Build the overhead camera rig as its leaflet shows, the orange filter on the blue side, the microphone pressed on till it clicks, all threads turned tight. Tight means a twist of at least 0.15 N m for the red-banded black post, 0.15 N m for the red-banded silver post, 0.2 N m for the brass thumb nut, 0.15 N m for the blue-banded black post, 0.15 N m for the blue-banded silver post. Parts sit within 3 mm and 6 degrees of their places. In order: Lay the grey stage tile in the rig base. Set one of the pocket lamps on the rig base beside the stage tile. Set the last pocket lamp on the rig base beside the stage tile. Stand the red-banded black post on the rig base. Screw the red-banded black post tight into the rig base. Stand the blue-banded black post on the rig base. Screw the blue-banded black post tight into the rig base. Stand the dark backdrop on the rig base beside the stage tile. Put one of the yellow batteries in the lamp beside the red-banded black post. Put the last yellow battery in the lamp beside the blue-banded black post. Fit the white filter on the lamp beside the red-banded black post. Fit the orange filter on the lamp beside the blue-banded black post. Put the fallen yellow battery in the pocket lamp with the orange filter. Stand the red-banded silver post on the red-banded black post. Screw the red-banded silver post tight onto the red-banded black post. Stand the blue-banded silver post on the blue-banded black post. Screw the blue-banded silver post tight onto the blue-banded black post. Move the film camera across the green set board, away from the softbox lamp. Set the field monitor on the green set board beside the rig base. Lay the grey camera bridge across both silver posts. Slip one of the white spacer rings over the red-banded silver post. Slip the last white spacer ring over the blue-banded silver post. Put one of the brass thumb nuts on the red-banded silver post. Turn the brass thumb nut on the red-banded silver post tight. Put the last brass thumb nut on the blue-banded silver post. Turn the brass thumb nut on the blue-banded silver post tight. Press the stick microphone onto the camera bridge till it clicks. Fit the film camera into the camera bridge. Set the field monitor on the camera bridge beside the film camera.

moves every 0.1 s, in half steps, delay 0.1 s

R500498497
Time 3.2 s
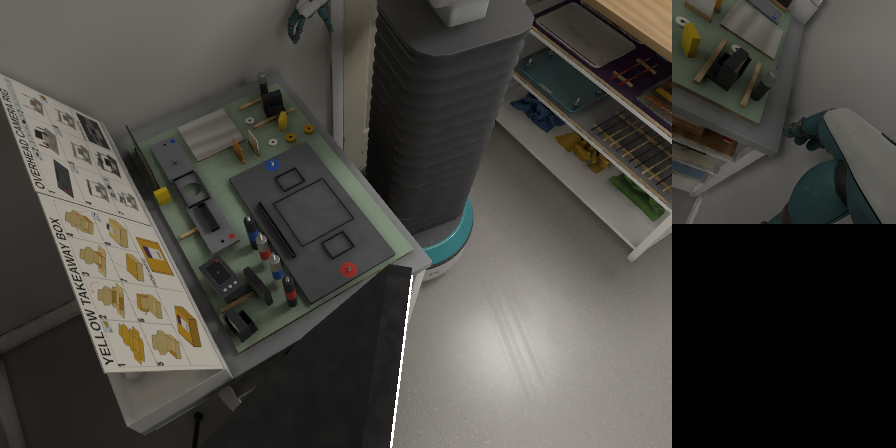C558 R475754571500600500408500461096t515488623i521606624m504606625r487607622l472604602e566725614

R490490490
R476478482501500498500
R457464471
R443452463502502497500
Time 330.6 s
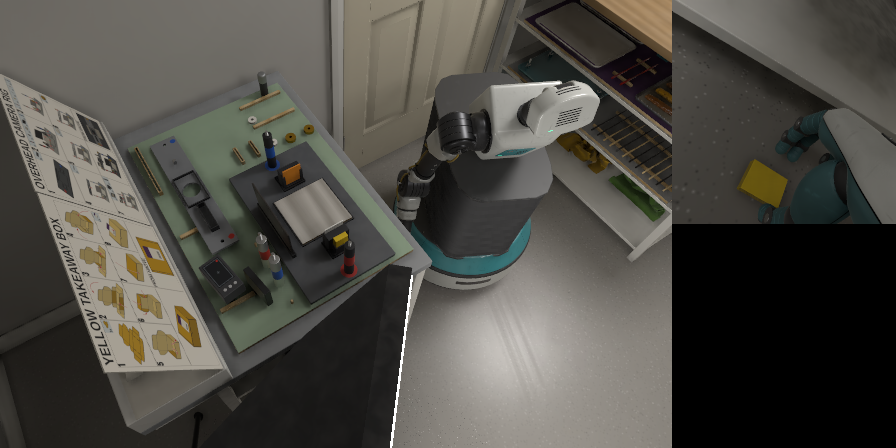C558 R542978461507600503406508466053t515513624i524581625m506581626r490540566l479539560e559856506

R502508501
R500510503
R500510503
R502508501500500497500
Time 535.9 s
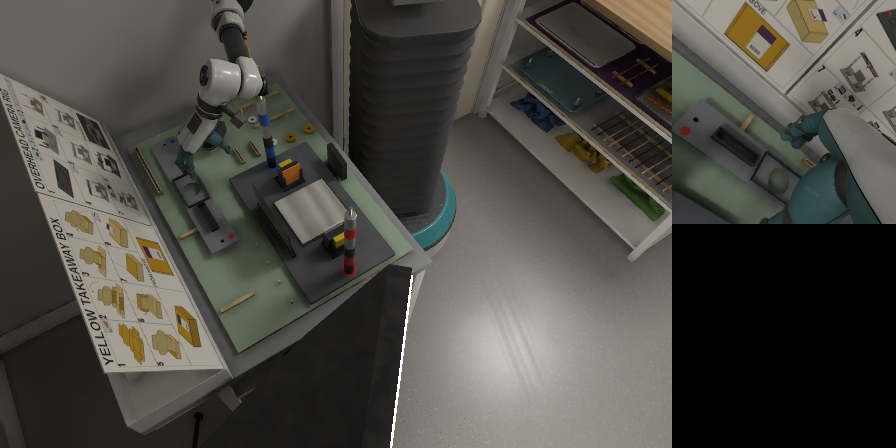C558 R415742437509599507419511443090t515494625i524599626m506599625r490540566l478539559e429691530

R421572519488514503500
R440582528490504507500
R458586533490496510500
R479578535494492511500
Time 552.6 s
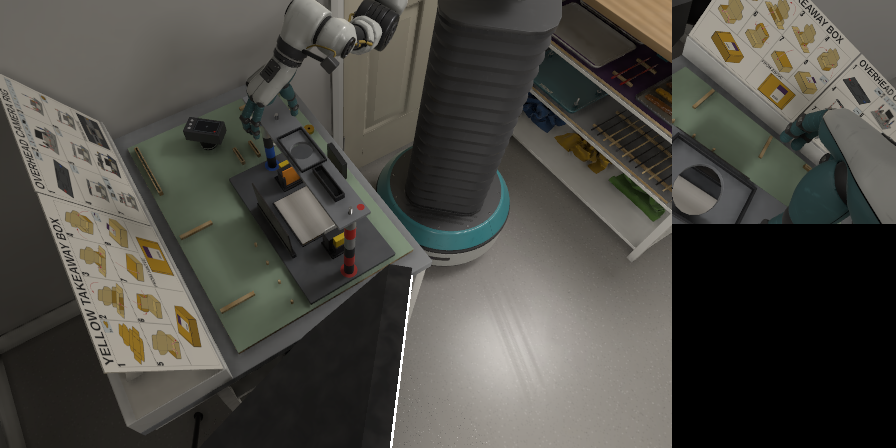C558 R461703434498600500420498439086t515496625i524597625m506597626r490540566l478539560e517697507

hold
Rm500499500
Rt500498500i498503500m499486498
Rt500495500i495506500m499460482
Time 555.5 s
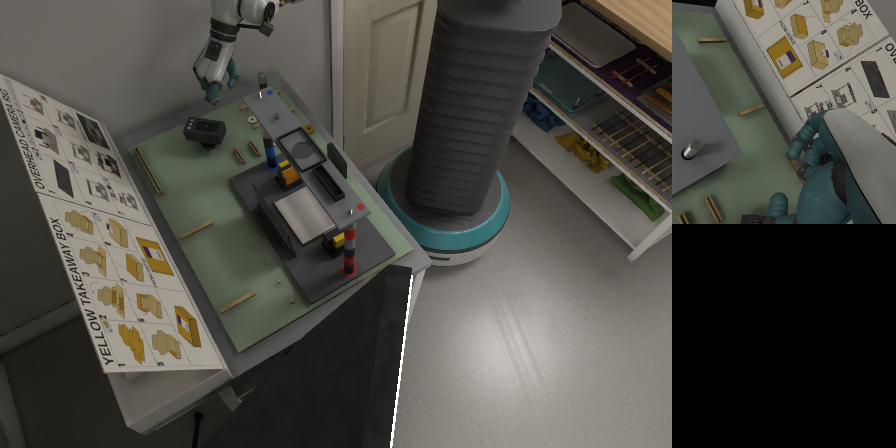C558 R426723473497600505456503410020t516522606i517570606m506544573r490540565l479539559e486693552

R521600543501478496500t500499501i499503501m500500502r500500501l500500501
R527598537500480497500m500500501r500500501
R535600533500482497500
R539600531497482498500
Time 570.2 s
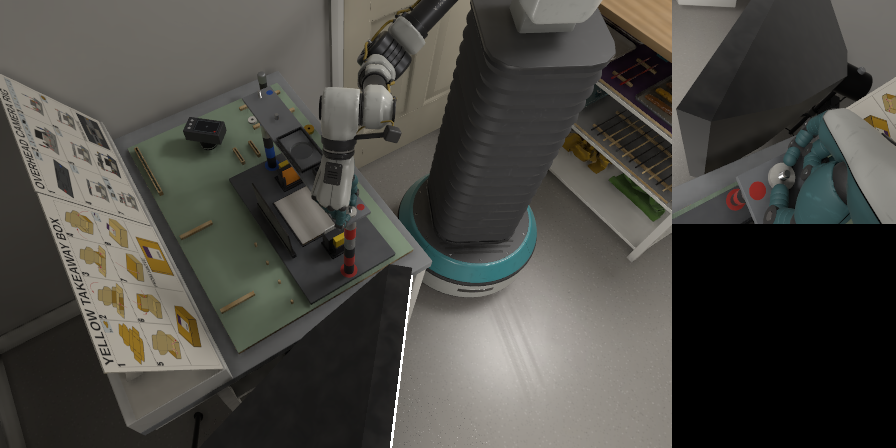C558 R501719386520598505468511406010t517529607i518563608m506545565r490542557l478541552e522699478

hold
hold
hold
Rt500502499i501497499
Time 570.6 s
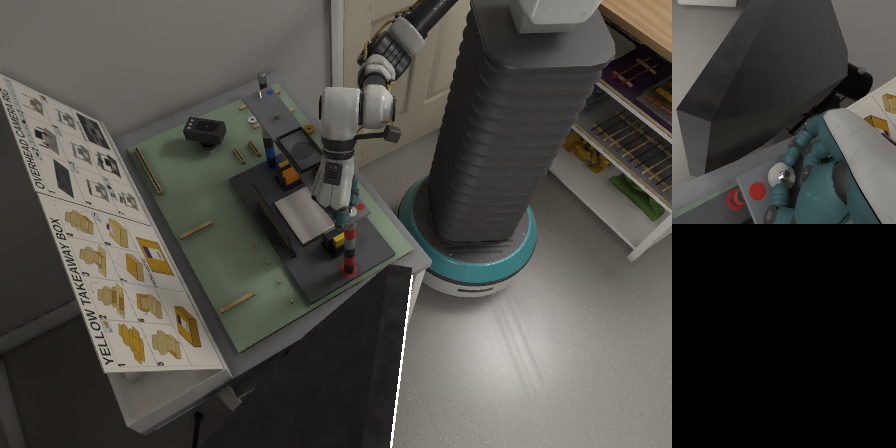C558 R501719386520598505468511406010t517529607i518563608m506545565r490542557l478541552e522699478

Rt500501500i500499500
Rt500498500i500502500
Rt499495501i499504500
Rt499492500i499509500m500500502r500499502l500500501
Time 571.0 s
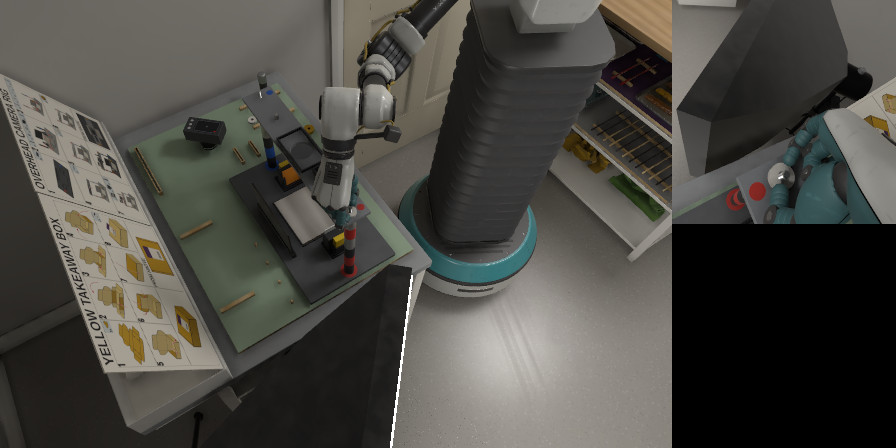C558 R501719386520598505468511406011t517528607i518564608m506545565r490542557l478541552e522699478

Rt500495500m500499505r500499504l500499504
Rt500498499m500500506l500499503
Ri500501499m500500506l500500503
Rm500500504r500500502
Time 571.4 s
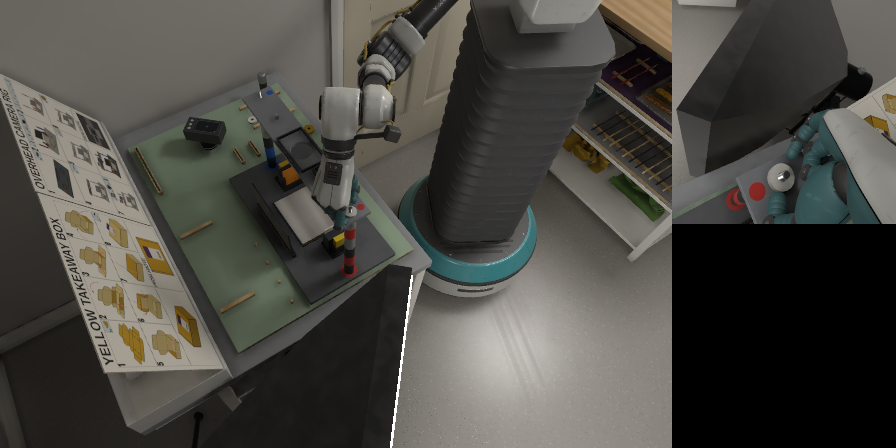C558 R501719386520598505468511406022t517522607i517572608m506544569r490541561l478540556e522699478

Rm500499503l501500502
Rr500500502
Rm500500501r500500502
Rr500500502l500499501
Rr500500502
R503482502
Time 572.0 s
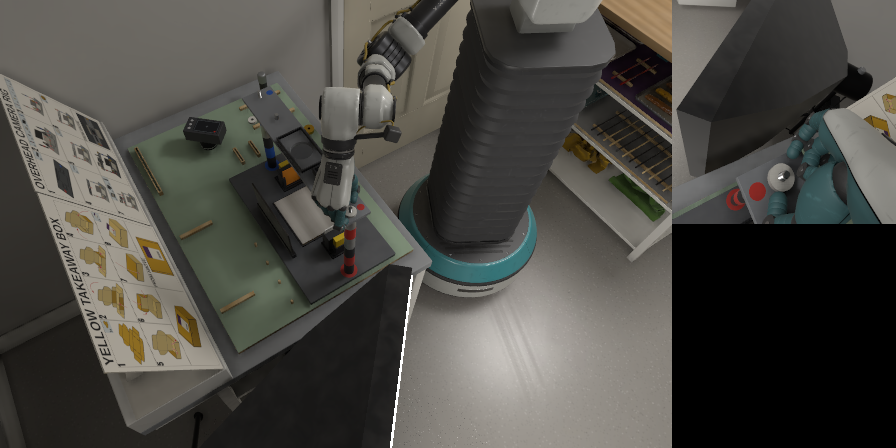C558 R501719386520598505468511406021t517522607i517572607m506544574r490541564l478540558e522699478

R502466504t500499500r500499501l501500501
R497448508
R493446512500500503500
R485458521498502506500
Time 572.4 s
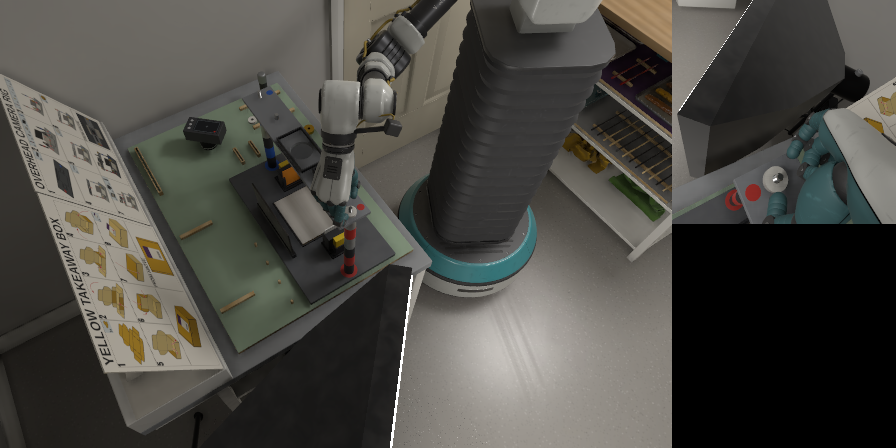C558 R501714386520598505468511406022t517521607i517572607m506544574r490540566l479539559e521697477

R480478527498504509500
R485492524
hold
hold
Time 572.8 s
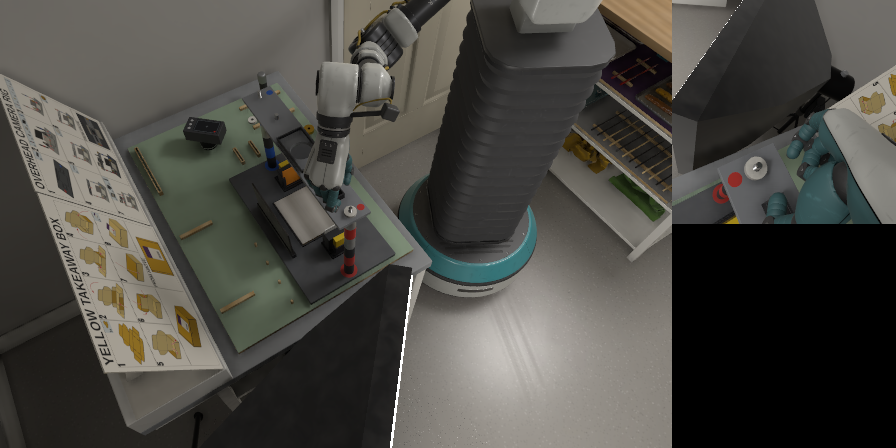C558 R497709390516599504465509407022t517521607i517572607m506544574r490540566l479539559e517694481

hold
hold
hold
B499499497
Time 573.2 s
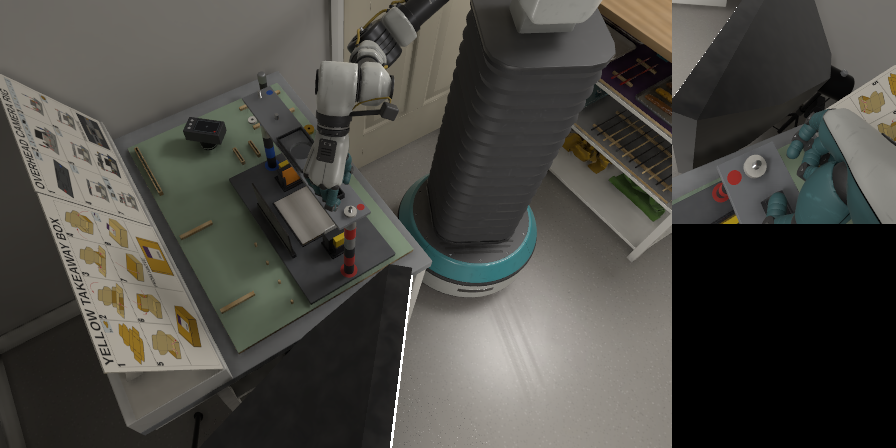C558 R497709390516599504466509407022t517521607i517572607m506544574r490540566l479539559e517694481

B497497488
B494494474
B490490458
B486486445
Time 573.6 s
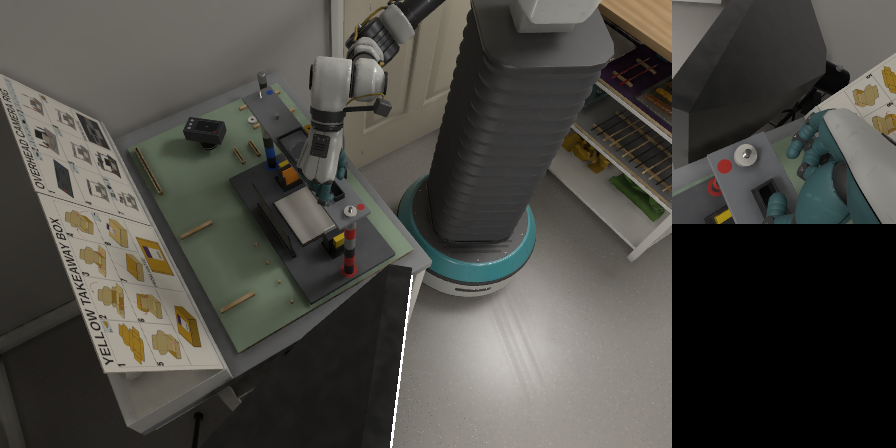C558 R492709395516599504462509408022t517521607i517572607m506544574r490540566l479539559e514694486

B483484435
B481483427
B480482424
B479482422
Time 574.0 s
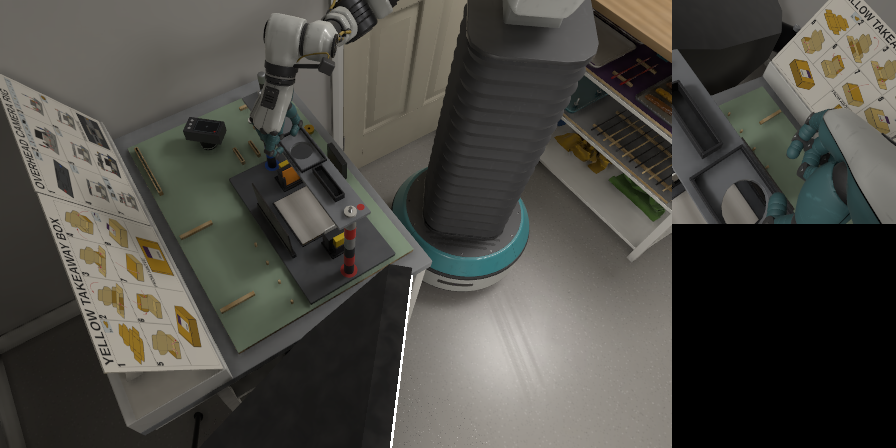C558 R464709428516599501447509416022t517521607i517572607m506544574r490540566l479539559e503694513

B480482425
B482484432
B485486440
B488489452
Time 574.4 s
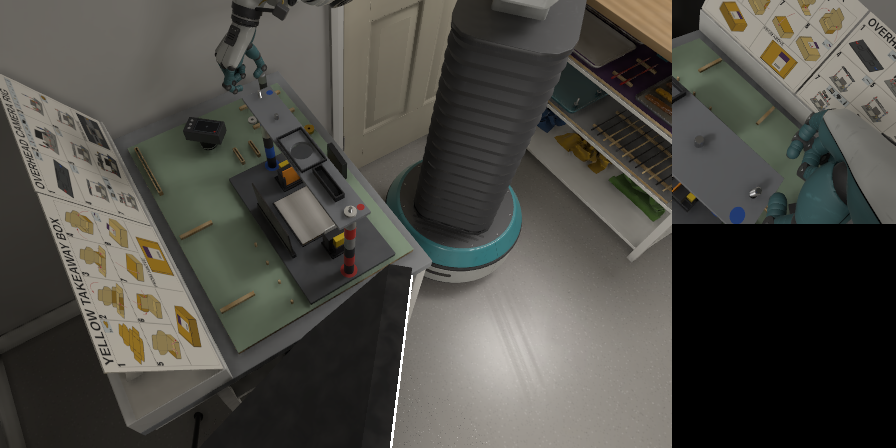C558 R441709472516599497430509429022t517521607i517572607m506544574r490540566l479539559e497694546

B492492466
B495495481
hold
hold
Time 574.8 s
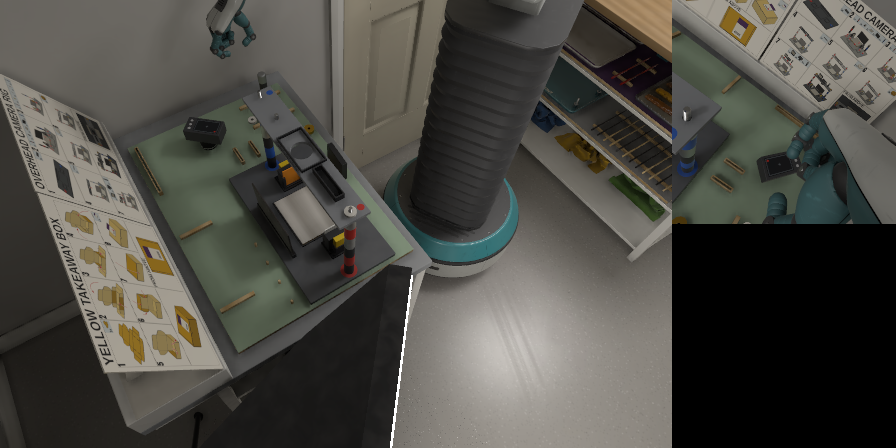C558 R434708496516599495423509437022t517521607i517572607m506544574r490540566l479539559e496694564

hold
hold
hold
hold
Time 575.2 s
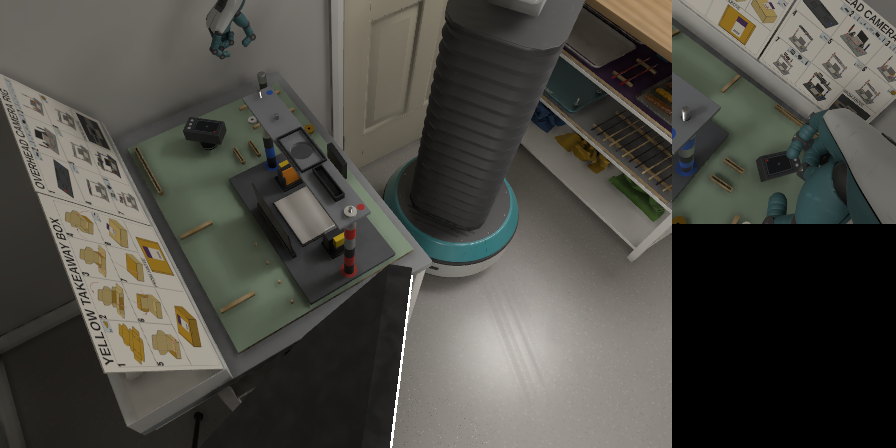C558 R434709495516599496423509437022t517521607i517572607m506544574r490540566l479539559e496694564

hold
hold
hold
R502518507
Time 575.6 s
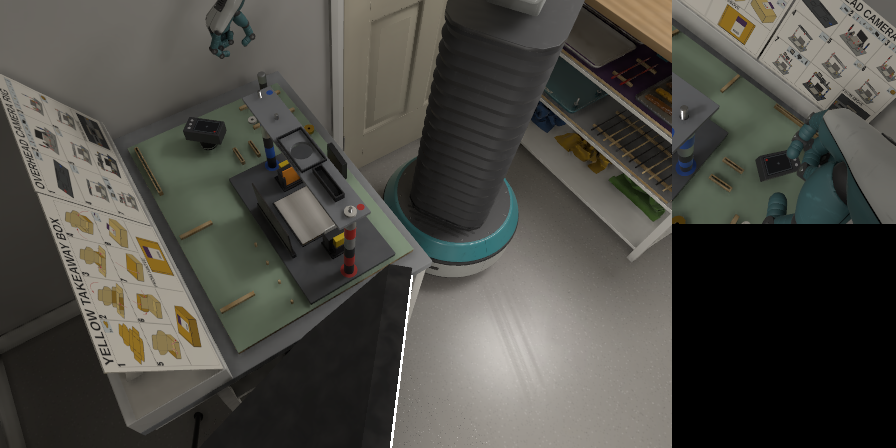C558 R433709495516599495423509437022t517521607i517572607m506544574r490540566l479539559e496694564

R500540513500502503500
R499566522501502506500
R498580523502504507500
R497592528502504507500
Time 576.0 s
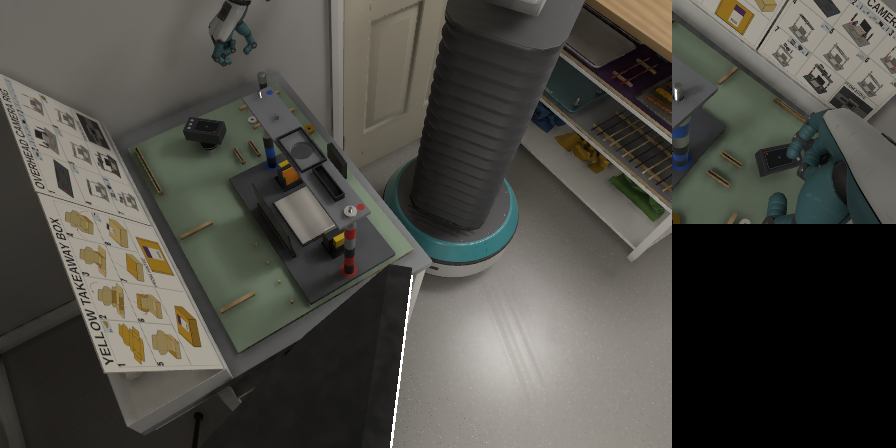C558 R433719498513599496422508438022t517521607i517572607m506544574r490540566l479539559e498696569

R498596526502504507500
R499598529501504508500
R499600529501504508500
R497598528504504508500
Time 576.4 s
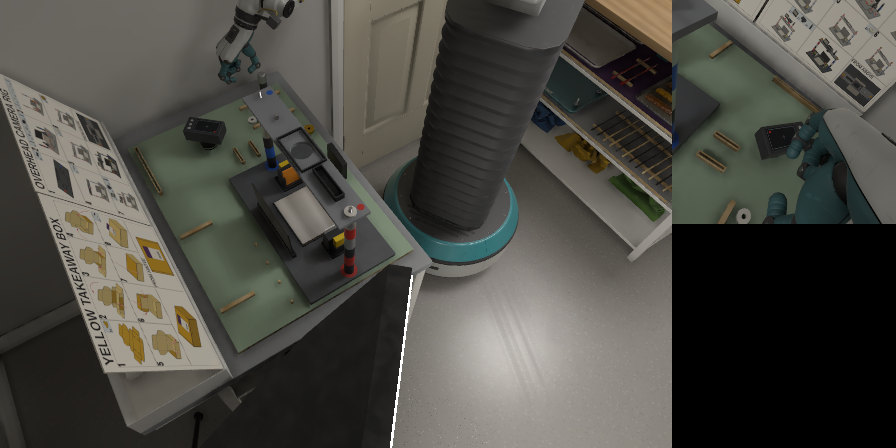C558 R432739504508600497420505440022t517521607i517572607m506544574r490540566l479539559e502701576

R497598528504502508500
R498598526502502507500
R497598528501504508500
R498596523502504507500
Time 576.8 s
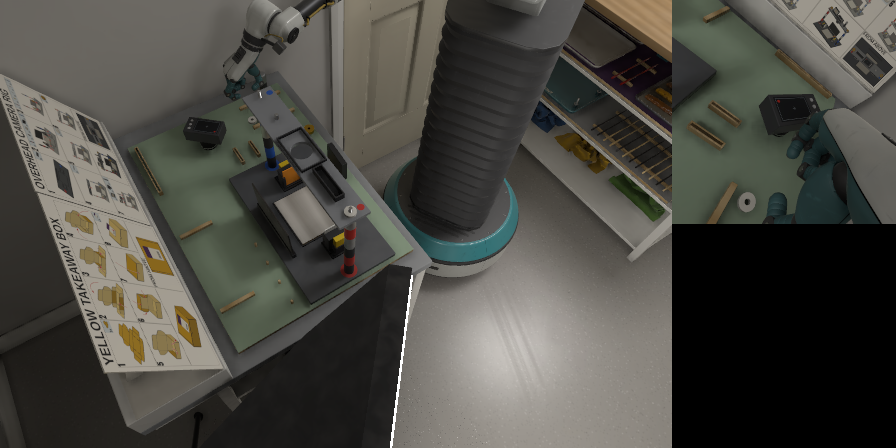C558 R430759509504600499419502441022t517521607i517572607m506544574r490540566l479539559e508708578

R499590519502504507500
R500576510
R501558506
R502528501
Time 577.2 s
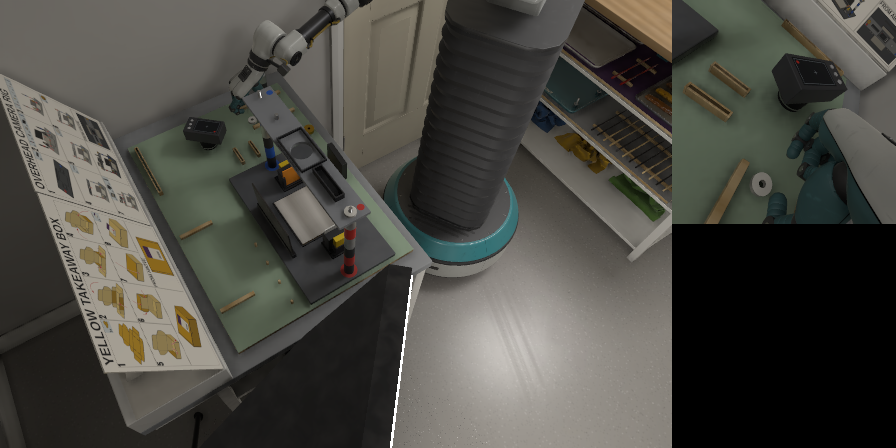C558 R429777513500600500418500443022t517521607i517572607m506544574r490540566l479539559e513715574

R503508500
hold
hold
hold
hold
